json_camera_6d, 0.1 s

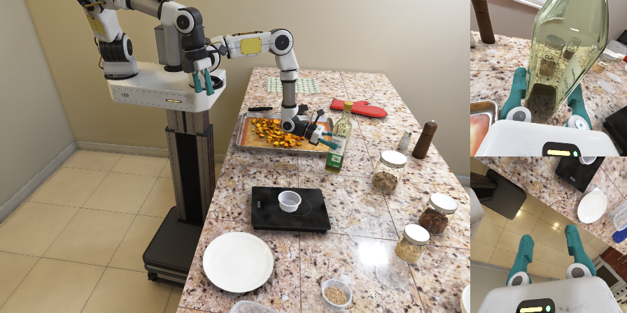R -95 -204 923, 17 87 46, 62 27 -74, 50. L 388 -58 1169, 86 40 -31, -49 50 -72, 63. Camera 753, 0 -82 -58
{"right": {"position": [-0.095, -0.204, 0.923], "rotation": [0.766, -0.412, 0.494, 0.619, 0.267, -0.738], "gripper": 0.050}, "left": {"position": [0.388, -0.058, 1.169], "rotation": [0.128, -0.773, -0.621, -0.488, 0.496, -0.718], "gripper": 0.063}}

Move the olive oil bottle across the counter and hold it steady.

{"right": {"position": [-0.095, -0.204, 0.923], "rotation": [0.766, -0.412, 0.494, 0.619, 0.267, -0.738], "gripper": 0.050}, "left": {"position": [0.388, -0.057, 1.168], "rotation": [0.127, -0.773, -0.621, -0.488, 0.497, -0.718], "gripper": 0.053}}
